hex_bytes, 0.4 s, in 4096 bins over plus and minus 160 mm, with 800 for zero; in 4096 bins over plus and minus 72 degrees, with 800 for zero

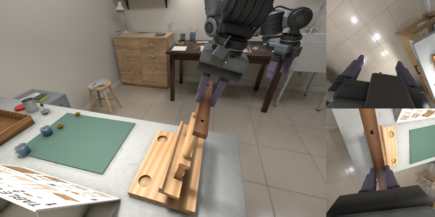R 104 211 355, -22 97 6, -93 -23 28, 27. L 488 275 659, 0 100 0, -87 0 -49, 94. Base. Camera 513, -2 56 83, 100 4 0

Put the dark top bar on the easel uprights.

7FC801816800800800CA6800800800800800800000800800800
